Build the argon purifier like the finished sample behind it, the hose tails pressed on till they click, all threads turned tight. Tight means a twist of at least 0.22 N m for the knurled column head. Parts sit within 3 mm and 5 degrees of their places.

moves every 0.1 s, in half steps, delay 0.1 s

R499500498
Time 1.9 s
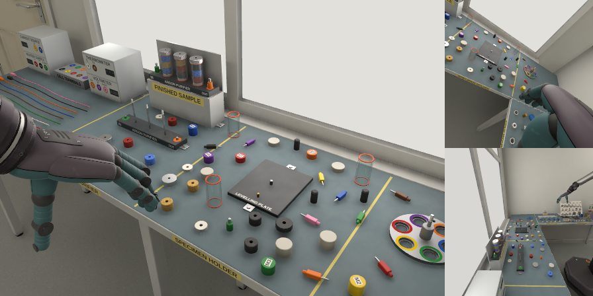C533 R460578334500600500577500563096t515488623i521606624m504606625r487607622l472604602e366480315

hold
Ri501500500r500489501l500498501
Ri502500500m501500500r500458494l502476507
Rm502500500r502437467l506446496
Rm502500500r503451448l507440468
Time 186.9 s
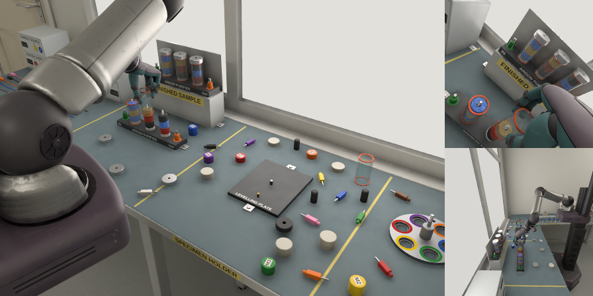C533 R435635528499600501549499587032t515523625i524569625m506570625r490543556l478541551e469541438

R498564497
R498566497
R501554497
R501542497t501508498i499496499m500496499
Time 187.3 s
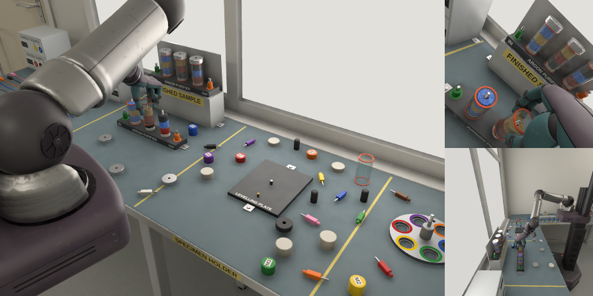C533 R435645528499600501549499587032t515523625i524569625m506570625r490543556l478541551e468547440

R501526497t500503500i500499500m500499500
Rt500499500i500501500m500501500
Rt500497500i500503500m500503500
Rt500495500i500505500m500505500
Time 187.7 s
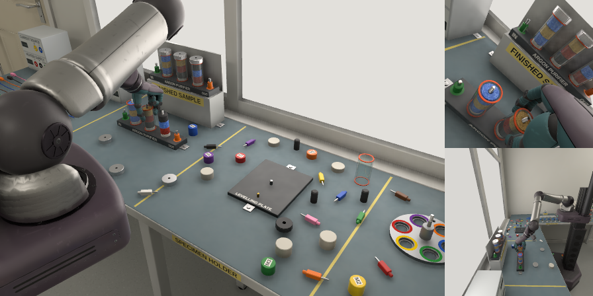C533 R435649528499600501549499587036t515521625i524571625m506571625r490543556l478541551e468549441

Rt500491499i500509500m500509500r500498504l500500503
Rt500494500i500507500m500507500l500499503
Rr500498507l501498506
Rr500500504l500499504
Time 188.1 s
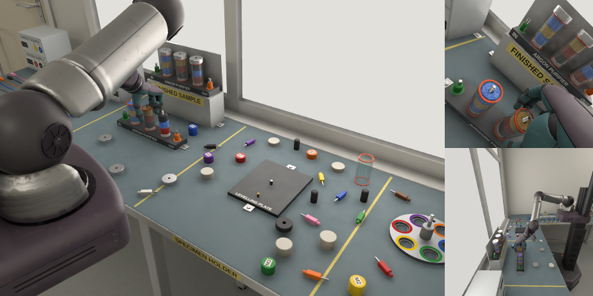C533 R435649528499600501549499587051t515513625i524580625m506580625r490541560l478540555e468549441

R499488498r500500504l500500503
R499472498t500501500l500500502
R503442496t500504499i499498500m500499500r500499503l501499502
R506412494t500509499i499496500m500497500r500499500l501500500
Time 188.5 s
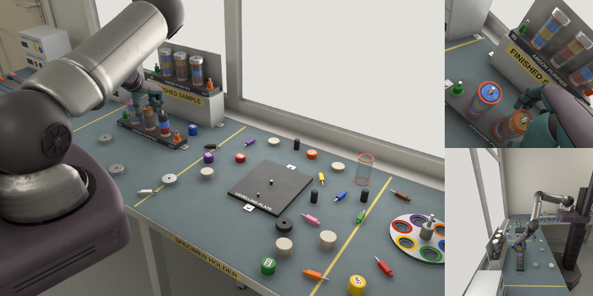C533 R435647528499600501549499587051t515514625i524580625m506580625r490541564l478540558e468549440

R524392486500504500500t500502500i500499500m500499500r500499501l501500501
R549390472500510500500t500498500m500499500r500500501
R579412460499516498500i500501500
R604444448499524498500e554452444
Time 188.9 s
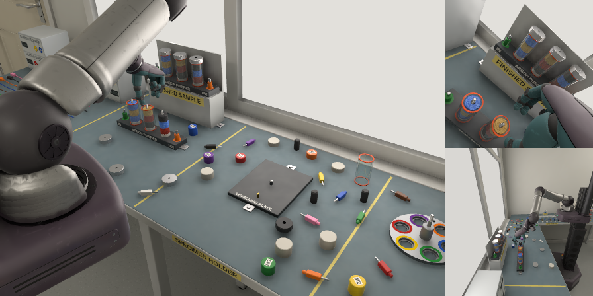C533 R441630525499600502552499585047t515516624i524578625m506578625r490540566l479539559e473536434

R621474441500528500500
R629492439500530500500
R632502437500528500500
R632504437498528501500
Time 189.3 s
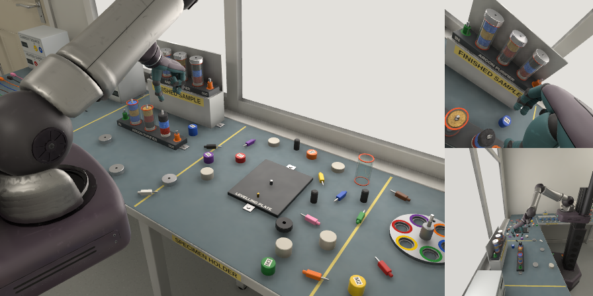C533 R461627517500600502565499576048t515515624i523578625m506578625r490540566l479539559e482531425

R632506437498528501500
R630506438498530501500
R629506436500530500500
R630506438500530500500e544496448
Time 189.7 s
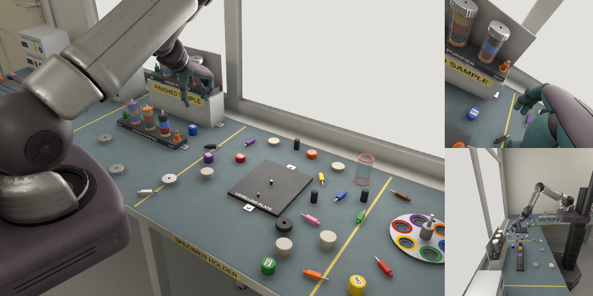C533 R482628507499600501576500565048t515515624i523578625m506578625r490540566l479539559e489528416

R632506437500528500500
R632506437499528498500
R631506435499528498500
R632506437499528498500
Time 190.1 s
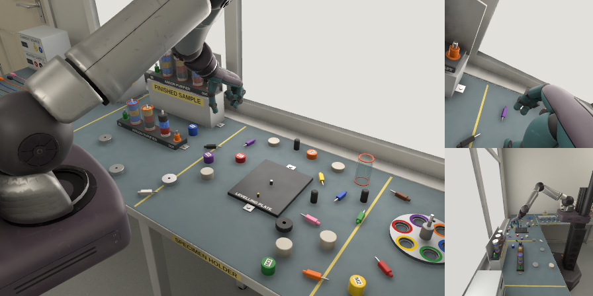C533 R502629498500600501585500553048t515515624i523578625m506578625r490540566l479539559e495528408

R630506438500530500500
R632506437500530500500
R630506438500530500500
R632506437500528500500e533518461
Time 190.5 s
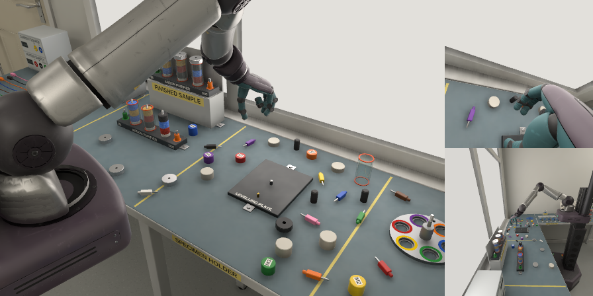C533 R523631488500600501592500538048t515515624i523578625m506578625r490540566l479539559e500528402

R632506437500528500500e533524461
R631506435500528500500
R631506435500528500500
R629506436500530500500
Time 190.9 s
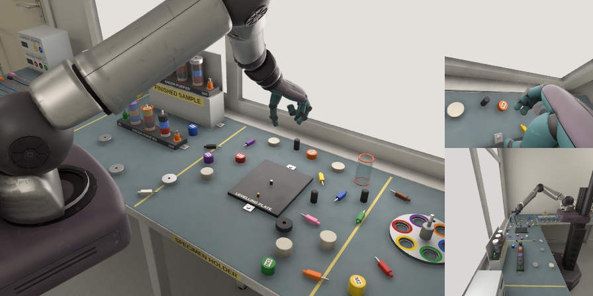C533 R544632479500600501597500524048t515515624i523578625m506578625r490540566l479539559e505532395

R630506438500530500500
R630506438499530498500
R630506438499528498500
R630506438499528498500
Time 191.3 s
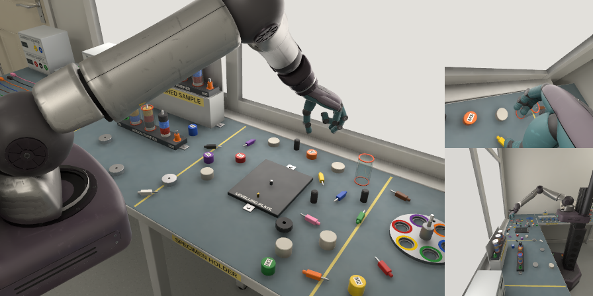C533 R565633469500600500600500508048t515515624i523578625m506578625r490540566l479539559e509537392

R628510437500528500500
R624514439500528500500
R602526449500524500500
R570540465
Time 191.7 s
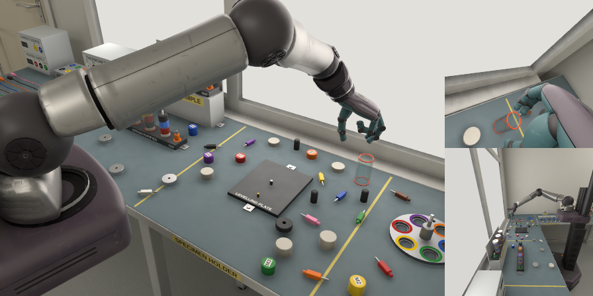C533 R585635460499600500600501493048t515515624i523578625m506578625r490540566l479539559e512547392

R536540482501508497500
R514528492
hold
hold
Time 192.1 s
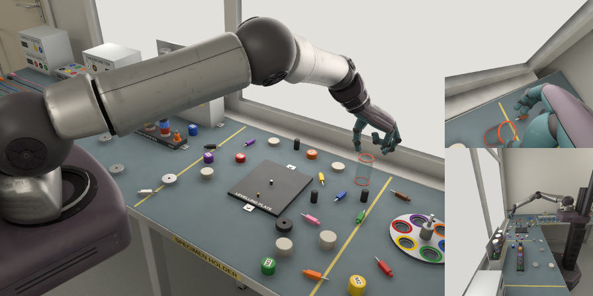C533 R589641458500600500599500489048t515515624i523578625m506578625r490540566l479539559e513552393

R497500499500500500500
hold
hold
R489510497
R482524496
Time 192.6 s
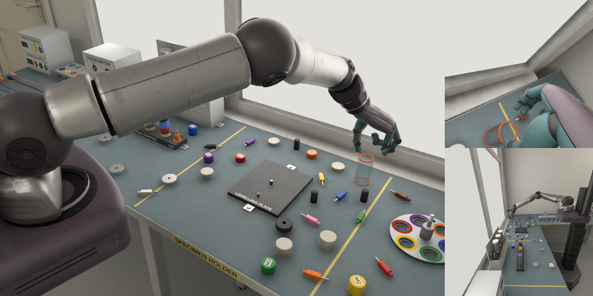C533 R589641458500600500599500489048t515515624i523578625m506578625r490540566l479539559e513552393

R482542496
R487554498
R493556499
R497552499t500505500i500495500m500495500
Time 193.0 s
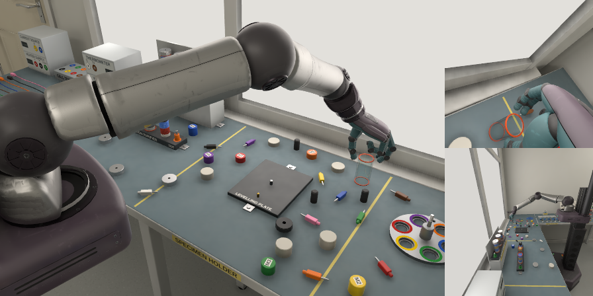C533 R587649458500600500599500489048t515515624i523578625m506578625r490540566l479539559e513556394

R499536498
R498520497t500505500i500495500m500495500
R498508497t500504500i500495500m500495500
Rt500503500i500495500m500496500
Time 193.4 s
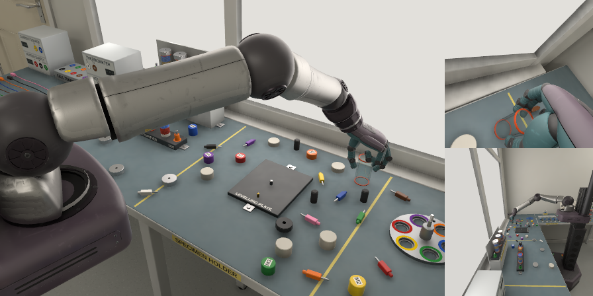C533 R587653458500600500599500489036t515521624i523572625m506571625r490540566l479539559e513559395

Rt500503500i500495500m500499500
Rt500501500i500499500
Rt500506499i500499499m500498499r500500499l500500499
Rt501508498i500497499m500496499r500500497l500500497
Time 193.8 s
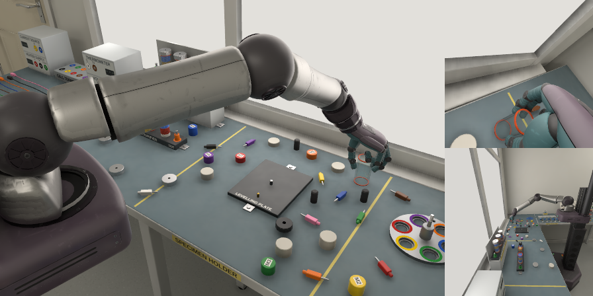C533 R587654458500600500599500489033t515522624i524570625m506570625r490540565l479539559e513559395

Rt500505499i500498499m500498499
Rm500497500r500500497l501500497
Rt500506499i499497499m500497499r500500497
Rl500501498
R497498499t501507499i499496500m500496499r500500497l500500498
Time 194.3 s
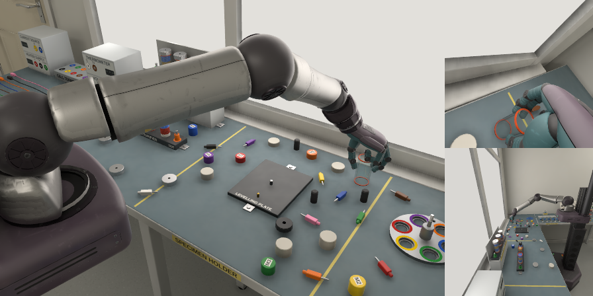C533 R587654458500600500599500489033t515522624i523570625m506570625r490540561l479540555e513559395

Rl500501498
Rt501508499r500501497l500501498
Rl500501498
hold
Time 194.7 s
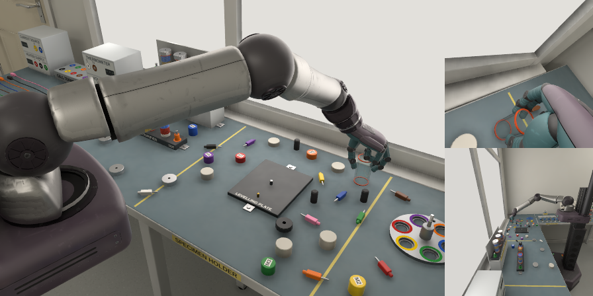C533 R587654458500600500599500489032t515522624i523569625m506570625r490541558l478541552e513559395

Rr500501499l500501499
hold
R497490499
R497472499i500496499r499501499
R484448504500498500500
R464424513500492500500
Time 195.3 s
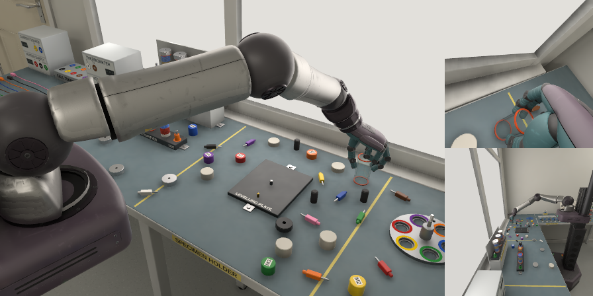C533 R587652458500600500599500489032t515522624i523569625m506570625r490542556l478542551e513556394

R434420526500484500500
R405432540500476500500
R382450548500472500500
R372464554500468500500
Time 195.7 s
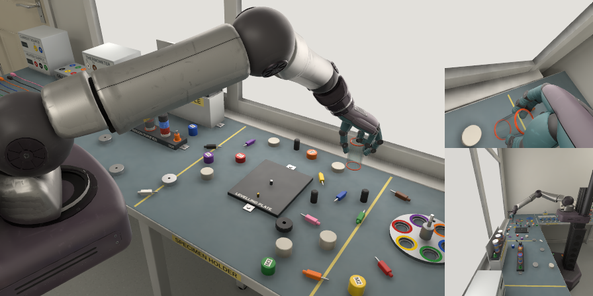C533 R579641461500600500600500496032t515522624i524569625m506570625r490542556l478542551e512547392

R366472555500468500500
R366474555500468500500
R366474555501468502500
R366474555501468502500
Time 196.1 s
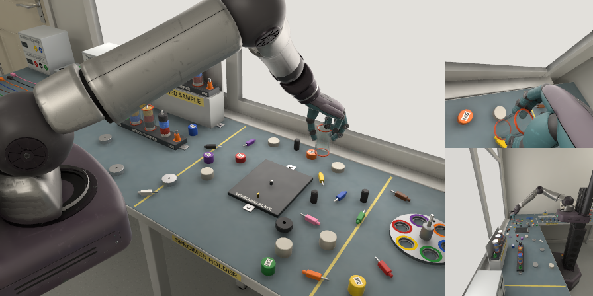C533 R556636471501600500599499515032t515522624i524569625m506570625r490542556l478542551e507534394

R366474555498468501500e476466518
R366474555498468501500
R367474554500468500500
R367474554500468500500
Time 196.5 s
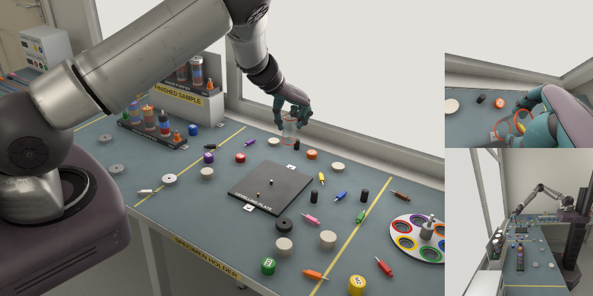C533 R538633479500600500595500530032t515522624i524569625m506570625r490542556l478542551e504530396

R367476554501466502500
R366474555501466502500
R367476554501468502500
R367474554500468500500
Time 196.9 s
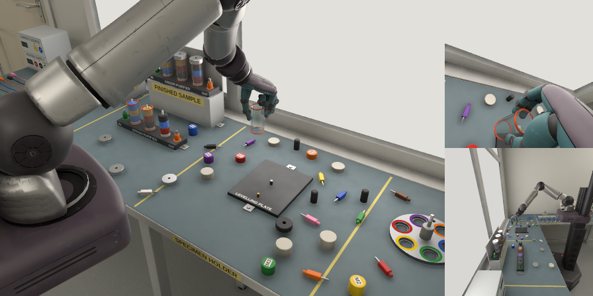C533 R514628489500600500587500549032t515522624i524569625m506570625r490542556l478542551e498525402

R367474554500468500500e470492540
R367474554500468500500e470496540
R367474554500468500500e471500542
R367474554500468500500
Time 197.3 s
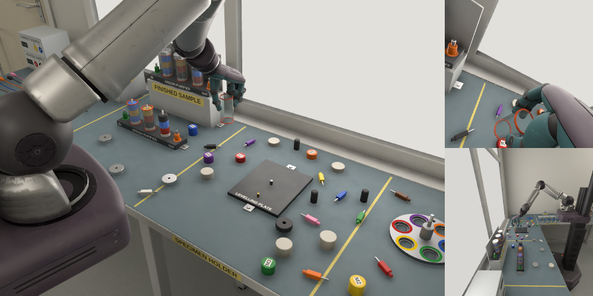C533 R493625498500600500578500563032t515522624i524569625m506570625r490542556l478542551e493523408

R367474554500468500500
R367474554501468502500
R367474554501468502500
R367474554501468502500
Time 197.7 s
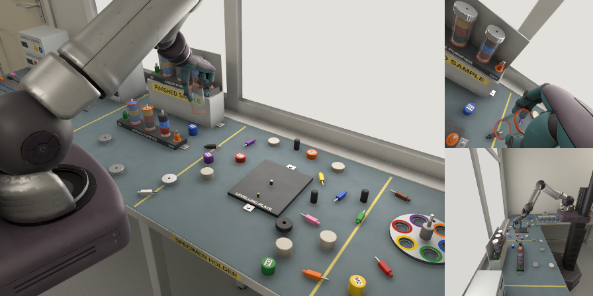C533 R473621507500600500565500576032t515522624i524569625m506570625r490542556l478542551e486523416

R374488550500468500500
R387516543500472500500
R416540531500478500500
R449552520
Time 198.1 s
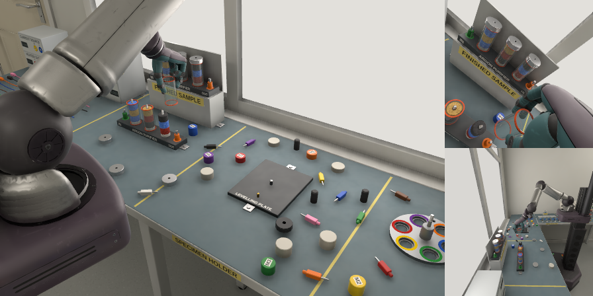C533 R453620516500600500552500585032t515522624i524569625m506570625r490542556l478542551e480527424

R477544508
R493526499
hold
hold
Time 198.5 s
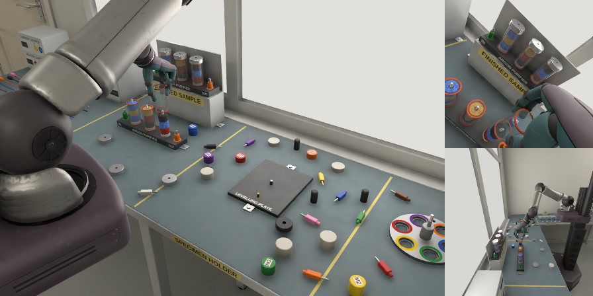C533 R449627518500600500549500587032t515522624i524569625m506570625r490542556l478542551e479530427

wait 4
R501498497
hold
hold
R501500497
R501504497
R501510497
